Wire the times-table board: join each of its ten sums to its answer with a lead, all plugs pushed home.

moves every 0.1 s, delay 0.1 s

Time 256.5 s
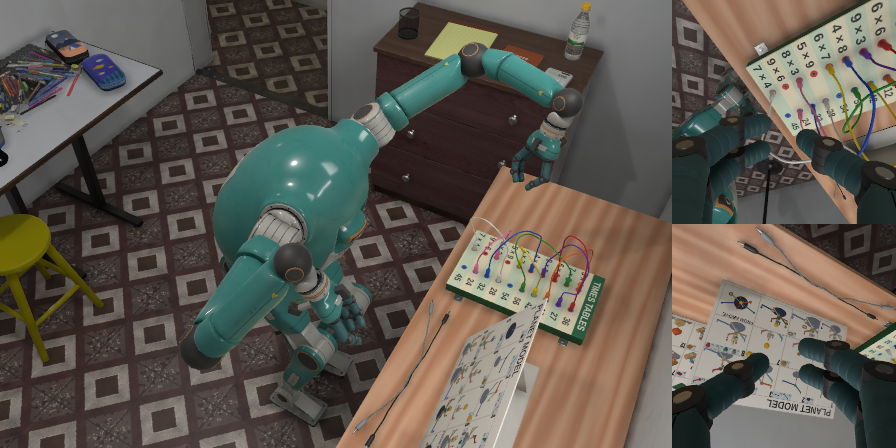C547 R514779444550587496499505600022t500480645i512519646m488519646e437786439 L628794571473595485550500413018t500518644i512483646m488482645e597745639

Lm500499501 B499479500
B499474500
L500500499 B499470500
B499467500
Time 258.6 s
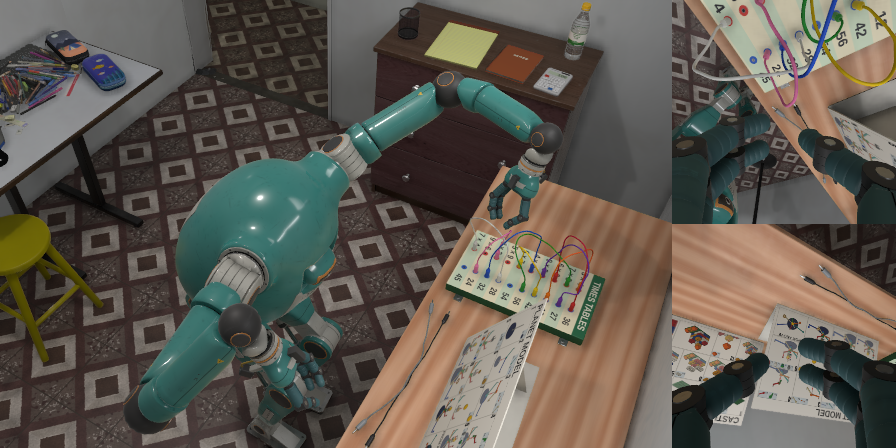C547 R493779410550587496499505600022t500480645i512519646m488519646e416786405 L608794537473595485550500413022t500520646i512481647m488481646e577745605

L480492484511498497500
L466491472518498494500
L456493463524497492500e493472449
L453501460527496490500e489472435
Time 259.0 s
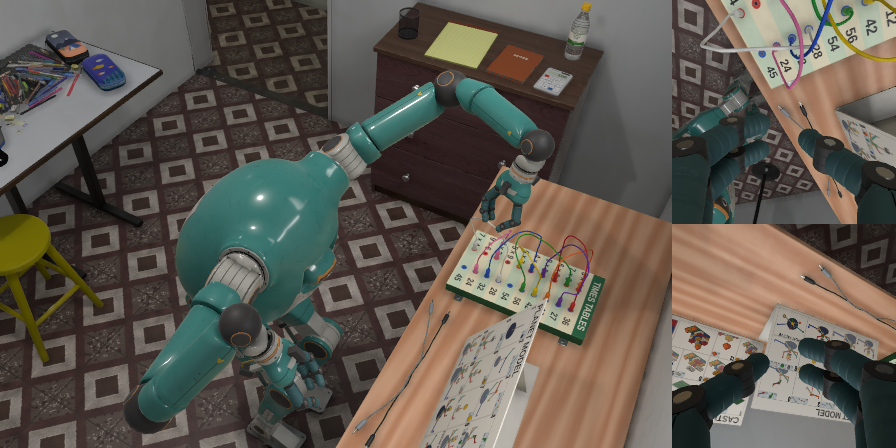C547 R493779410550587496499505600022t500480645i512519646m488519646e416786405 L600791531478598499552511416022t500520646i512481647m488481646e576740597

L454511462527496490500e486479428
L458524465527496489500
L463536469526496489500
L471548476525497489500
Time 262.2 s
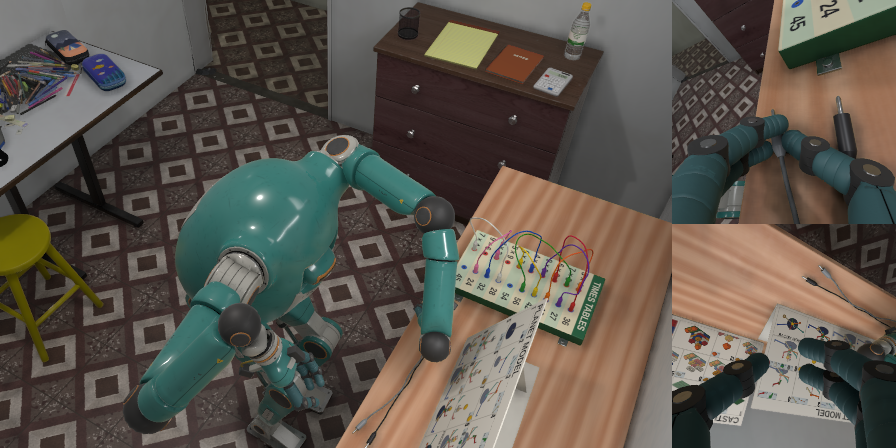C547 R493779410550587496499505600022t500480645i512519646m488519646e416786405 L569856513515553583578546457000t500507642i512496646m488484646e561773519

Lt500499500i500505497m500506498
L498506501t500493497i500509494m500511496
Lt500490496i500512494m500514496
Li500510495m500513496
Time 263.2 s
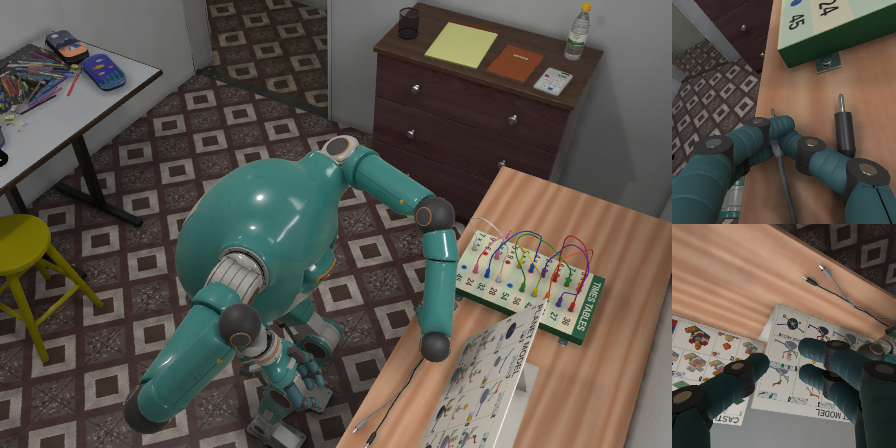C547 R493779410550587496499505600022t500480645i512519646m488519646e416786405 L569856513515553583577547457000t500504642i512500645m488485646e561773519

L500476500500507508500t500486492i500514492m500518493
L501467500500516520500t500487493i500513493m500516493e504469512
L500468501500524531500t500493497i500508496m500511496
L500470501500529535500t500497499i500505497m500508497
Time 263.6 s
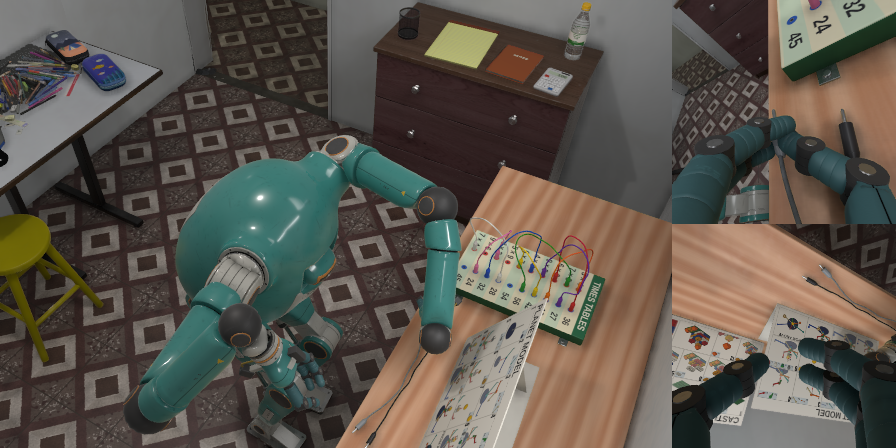C547 R493779410550587496499505600022t500480645i512519646m488519646e416786405 L569848513516556581563558448000t500504642i512500645m488487646e563766522

L501473501501531535500t500495498i500506497m500509497
L501476502502531535500t500492497i500509496m500511496
L502477503502532534500t500490495i500511495m500512495
L504479506502533532500t500487493i500512493m500514494e511484524
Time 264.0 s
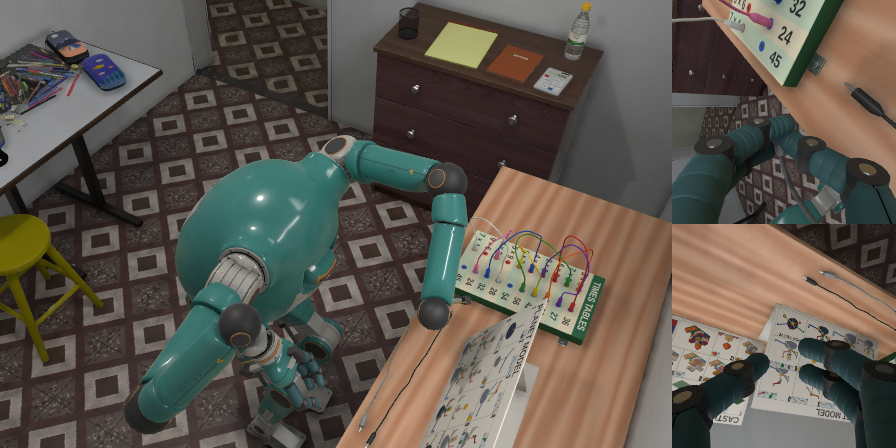C547 R493779410550587496499505600022t500480645i512519646m488519646e416786405 L570836513520564574498576435000t500505642i512500645m488487646e568757531

L507482508503534531500t500485492i500514492m500516493e505479521
L510489511504535531500t500484491i500515491m500518492e507485522
L512496514504536530500e514495528
L513501516505537529500i500515491e517502530
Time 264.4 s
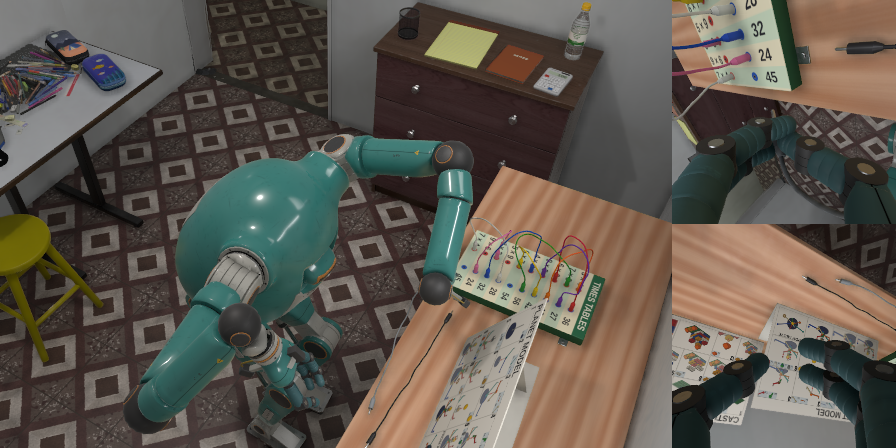C547 R493779410550587496499505600022t500480645i512519646m488519646e416786405 L573828516524571566434562457000t500504642i512501645m488487646e572749542

L513504517505538528500t500484491m500518492e516503530
L511506518505538526500e514503530
L510507519506539525500e513504531
L511508521507540524500t500487493i500513493m500517493e512505533
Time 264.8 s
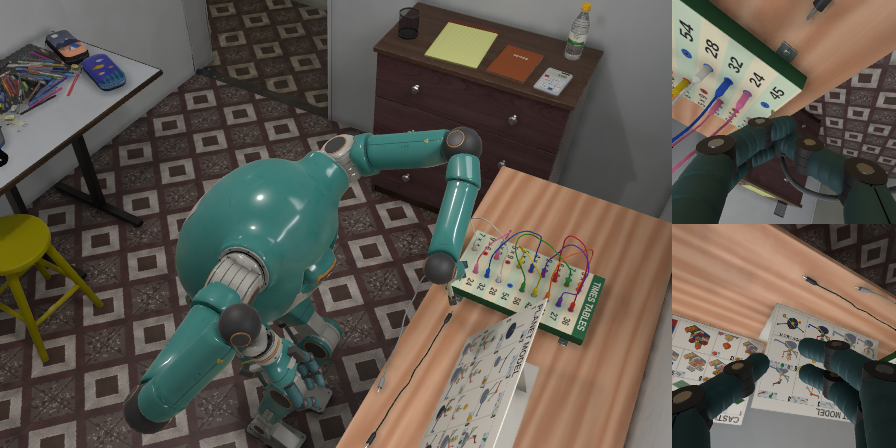C547 R493779410550587496499505600022t500480645i512519646m488519646e416786405 L578830524528577557404528509000t500503642i512501645m488487646e579750555

L513508524507539522500t500486492i500514492m500518492e511504537
L517510531507537520500t500485491i500515491e510505543
L519511536506532517500e507505547
L517511532505522512500
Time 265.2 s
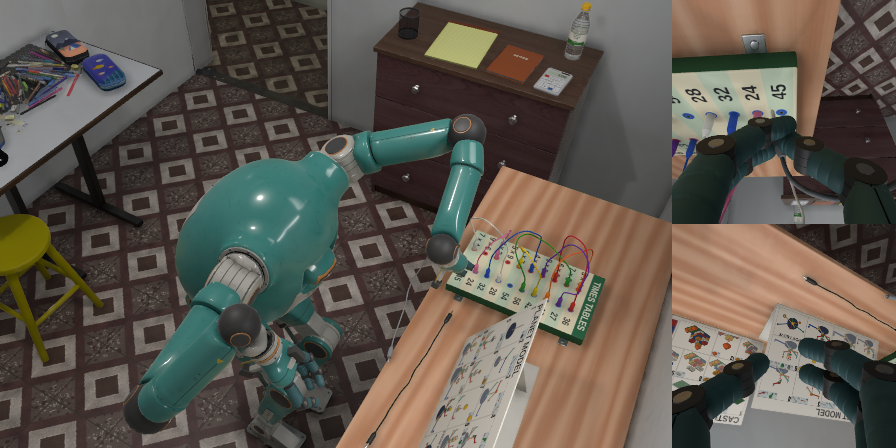C547 R493779410550587496499505600022t500480645i512519646m488519646e416786405 L585833534532582548423493563000t500503642i512501645m488487646e584752571

L512508523503512506500t500489495i500511494m500514494
L506504511501505502500t500495498i500507497m500509496
Lt500496499i500506498m500508497
Li500506497
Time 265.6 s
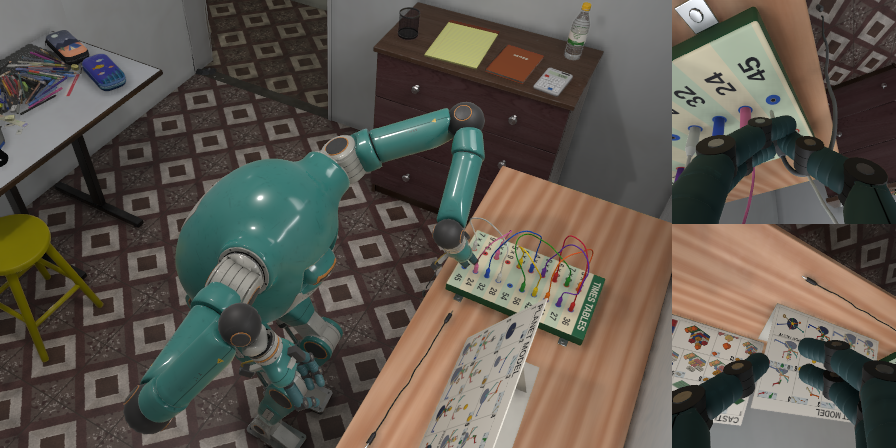C547 R493779410550587496499505600022t500480645i512519646m488519646e416786405 L590837545533583544440482578000t500504643i512501645m488487647e585754584

Li500507497m500509497
Lt500494497
hold
L501501500502500503500t500493497
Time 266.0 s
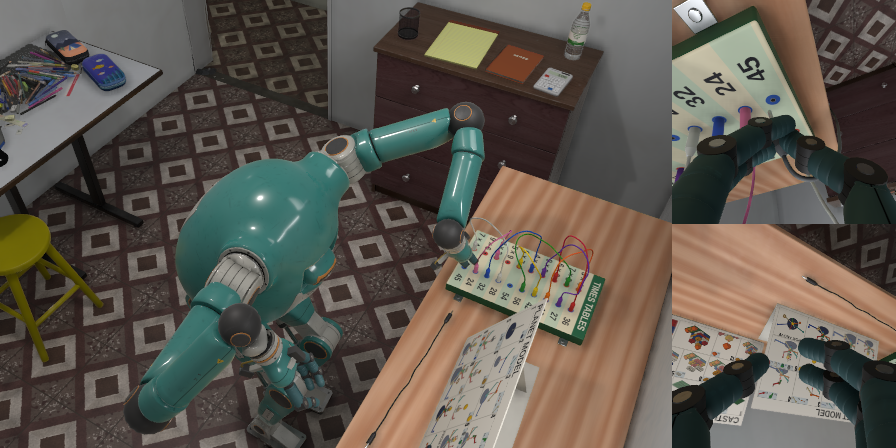C547 R493779410550587496499505600022t500480645i512519646m488519646e416786405 L590837545533583545440482578000t500505643i512500646m488487647e585754584

L501504500506500507500i500507496
L501507500507500508500
L502508501504500505500m500510496
L502506502
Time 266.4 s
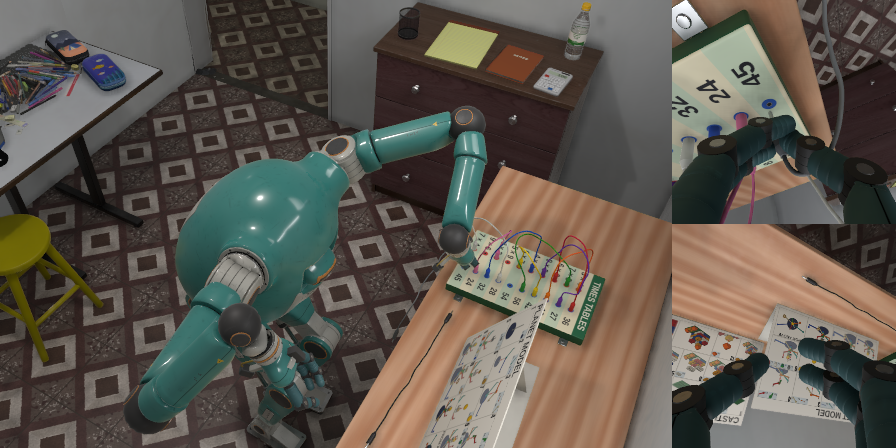C547 R493779410550587496499505600022t500480645i512519646m488519646e416786405 L590839545526582550442472577000t500505643i512501646m488487647e586756582

L502506502
L502506502
L501505500
L499503499
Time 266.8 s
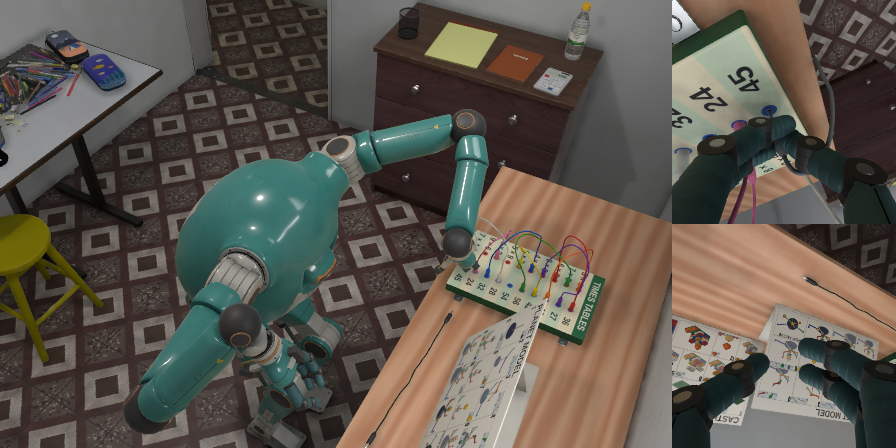C547 R493779410550587496499505600022t500480645i512519646m488519646e416786405 L591842546525582551442470576000t500505643i512501646m488487647e587758581

L499502500
hold
hold
hold
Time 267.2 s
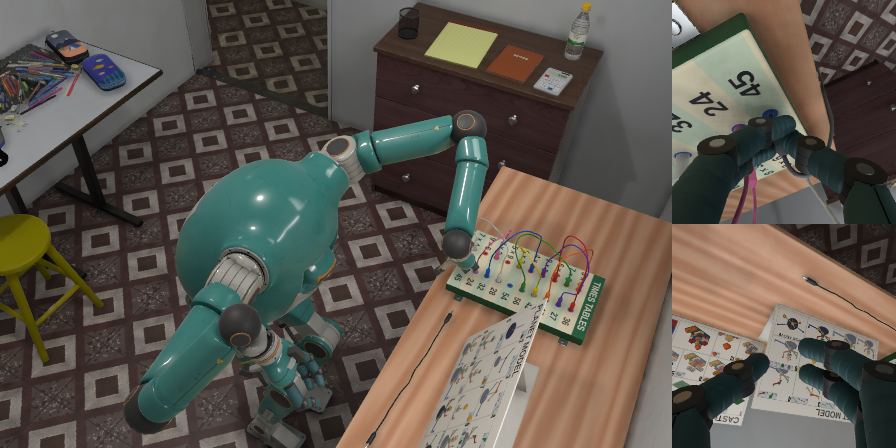C547 R493779410550587496499505600022t500480645i512519646m488519646e416786405 L591842546525582551442470576000t500505643i512501646m488487647e587758581

L500504500
L500508500501500501500
L500511501
L500513502500500501500t500492496i500508496m500510496
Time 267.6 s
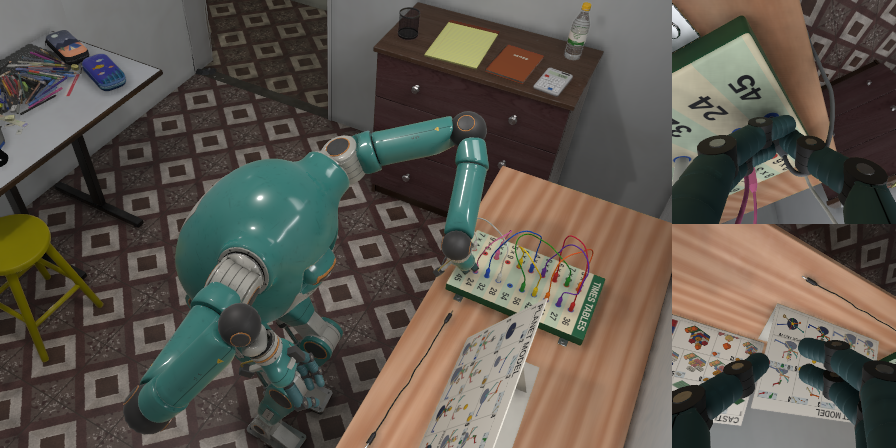C547 R493779410550587496499505600022t500480645i512519646m488519646e416786405 L591844546525582551443470576000t500505643i512501646m488487647e587759580

L500512502t500490495i500510495m500512496
L499510502500500502500t500488494i500512494m500513496
L499510503t500486493i500513493m500515495
Lt500484491i500515491m500516493
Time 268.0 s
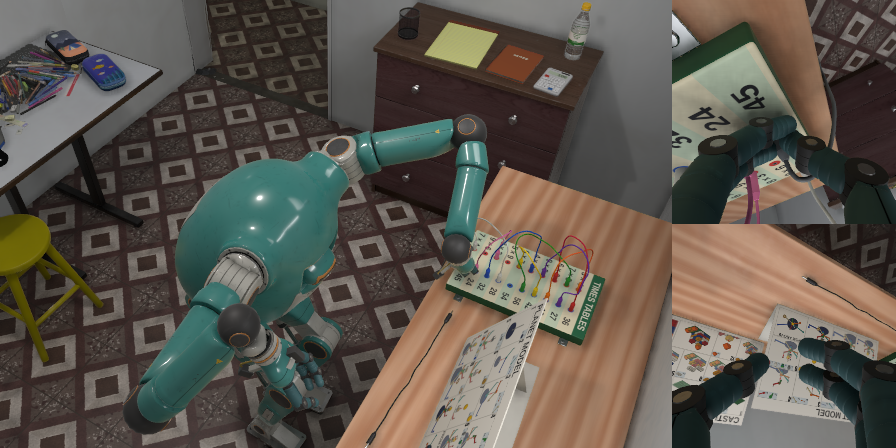C547 R493779410550587496499505600022t500480645i512519646m488519646e416786405 L591846545525582551443470576000t500505643i512501646m488488646e588761580

Lt500482490i500516491m500518493
hold
Li500515491m500517493
L499507503t500484491i500513492m500516493
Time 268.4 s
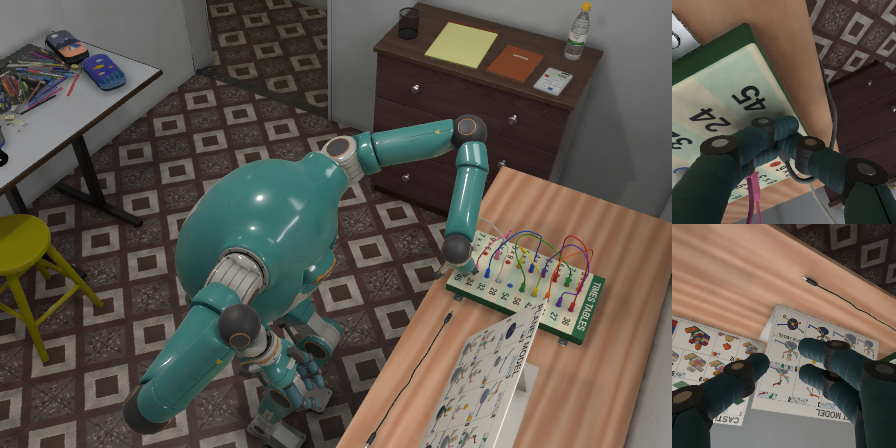C547 R493780410550587496499505600022t500480645i512519646m488519646e416786405 L591846545525582551443470576000t500504643i512503645m488489645e588761580

L500502501500500501500t500494497i500502497m500508497e499497498
L500499500500500500500t500508501i500488500m500498500
Lt500515503i500483501m500492501
L500500500t500516503m500492501
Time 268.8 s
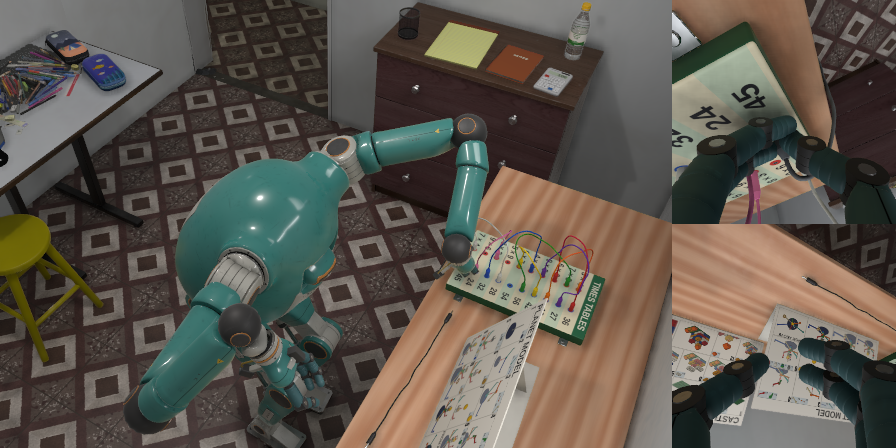C547 R493779410550587496499505600022t500480645i512519646m488519646e416786405 L591846545525582551443470576000t500506643i512500645m488488646e587759579

L500499499i500486502m500493501
L499497497t500504501i500492501m500497501
L497494494
L496492492m500501500
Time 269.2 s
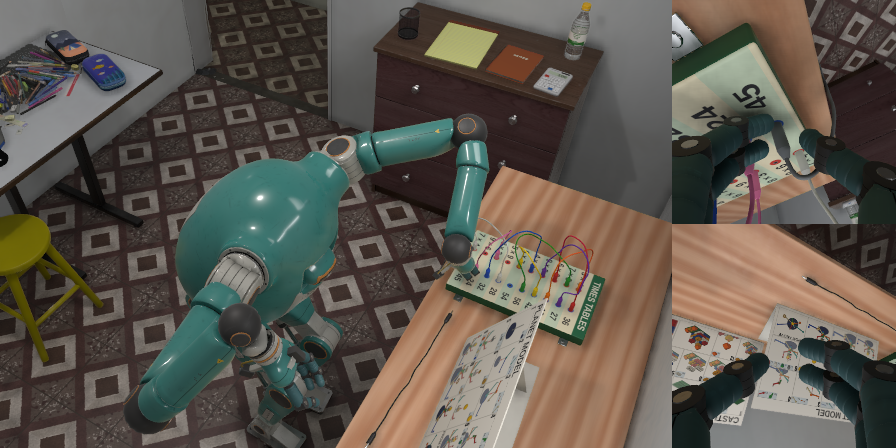C547 R493779410550587496499505600022t500480645i512519646m488519646e416786405 L591845545525582551443470576022t500521646i512483647m488480647e587759579

L495490490
L494488488t500506500i500493500m500495500
L494488487t500514500i500485500m500486500
L494489489t500522500i500478500m500478500
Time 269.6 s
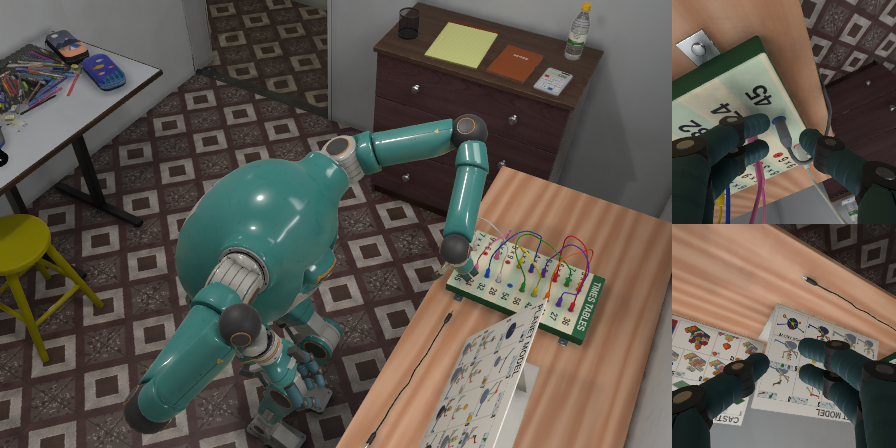C547 R493779410550587496499505600022t500480645i512519646m488519646e416786405 L589841540525582551443470576025t500522646i512480647m488480647e586757576

L495491491t500523500i500476500m500476500
L497492492
L498494494t500509499m500490499
L497495495
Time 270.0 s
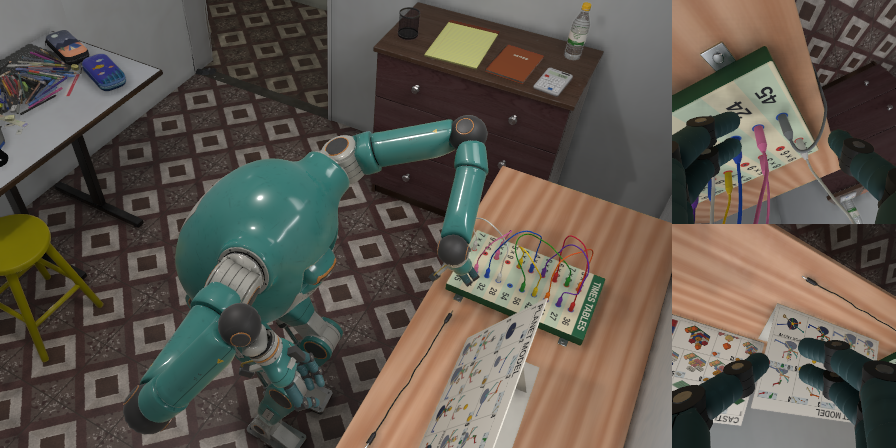C547 R493779410550587496499505600022t500480645i512519646m488519646e416786405 L587837536525582551443470576073t500546646i512456647m488456647e585756572

L497495495
L498496495
L499497496
L499497497
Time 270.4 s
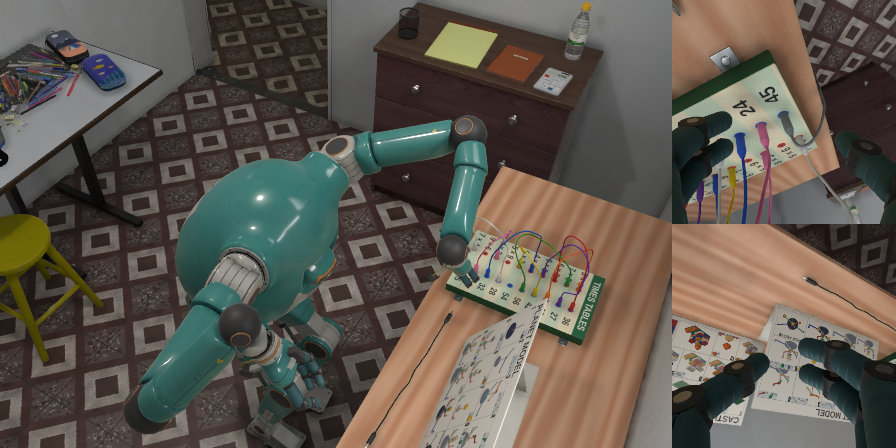C547 R493779410550587496499505600022t500480645i512519646m488519646e416786405 L585834534525582551443470576080t500549645i512452647m488452646e585755571

L499497498
L499498498
L499498498
L498497497
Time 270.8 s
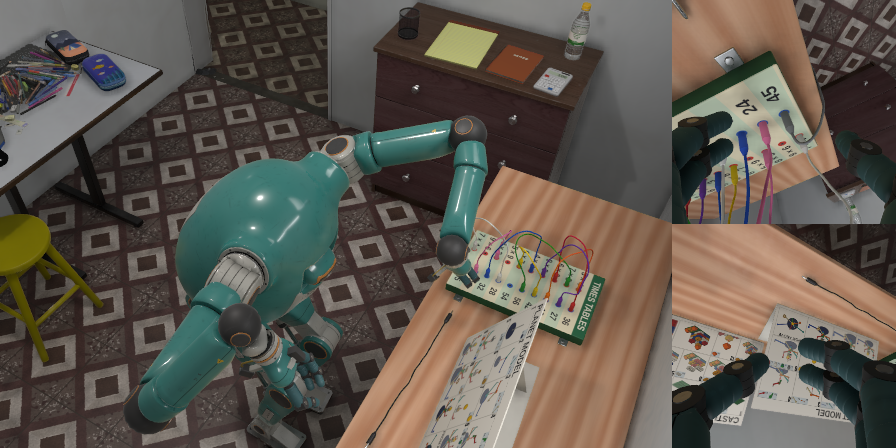C547 R493779410550587496499505600022t500480645i512519646m488519646e416786405 L585833533525582551443470576081t500549645i512452647m488452646e585754570

L497495494
L496492491
L495488488
L493486486
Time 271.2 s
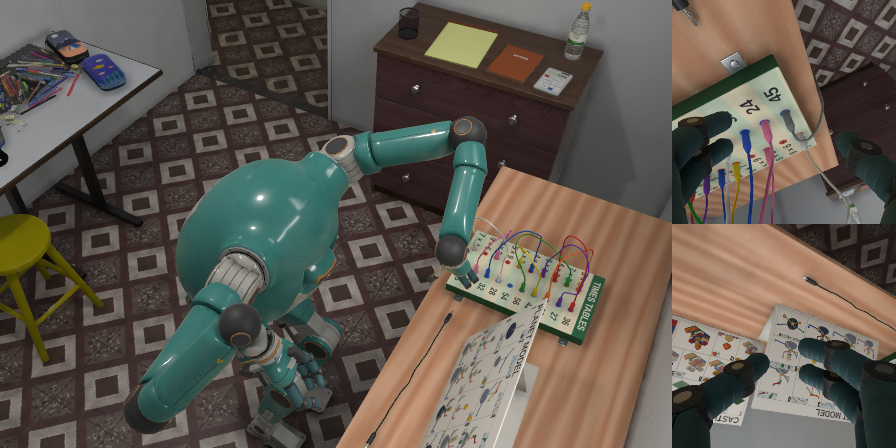C547 R493779410550587496499505600022t500480645i512519646m488519646e416786405 L584831530525582551443470576081t500549645i512452647m488452646e584753568

L492485484e493490486
L493484484
L494486486
L495490489
